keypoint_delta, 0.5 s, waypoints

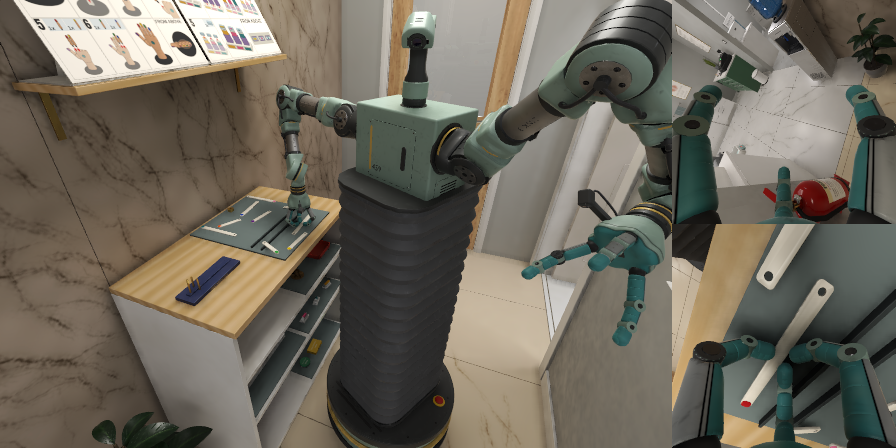R -155 724 1224, 0 100 0, -94 0 34, 17, tips 0 -19 132, 12 9 132, -13 9 132. L 351 340 380, -78 41 -47, -37 30 88, 142, tips 0 82 147, 71 -41 147, -71 -41 147. Base. Camera 732, -1 51 86, 100 1 0

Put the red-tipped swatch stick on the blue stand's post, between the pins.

R500478501485500505515500494t500503499i498497498m502498499 L500500500 B500500500
